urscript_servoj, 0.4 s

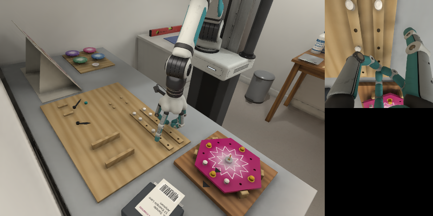R joints -27 34 104 0 42 -100, 534 239 853, 0 0 -100, -59 81 0, 10, tips 0 -12 132, 90 -29 145, 8 11 132, -8 11 132, -92 -30 144. Torso joints 642. Base. Camera 975 635 1378, -56 -57 -60, -75 65 8
servoj([-0.4652, 0.5957, 1.8107, 0.0026, 0.7380, -1.7366])
rq_move(239)
set_thumb([0.000, -0.012, 0.132])
set_index([0.090, -0.029, 0.145])
set_middle([0.008, 0.011, 0.132])
set_ring([-0.008, 0.011, 0.132])
set_little([-0.092, -0.030, 0.144])
set_torso([0.642])
set_base([0.000, 0.000, 0.0000])

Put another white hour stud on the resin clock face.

servoj([-0.6097, 0.6793, 1.6289, 0.0021, 0.8309, -1.5840])
rq_move(255)
set_thumb([0.000, 0.000, 0.122])
set_index([0.089, -0.029, 0.145])
set_middle([0.001, 0.001, 0.124])
set_ring([-0.001, 0.001, 0.123])
set_little([-0.090, -0.029, 0.144])
set_base([0.000, 0.000, -0.0002])
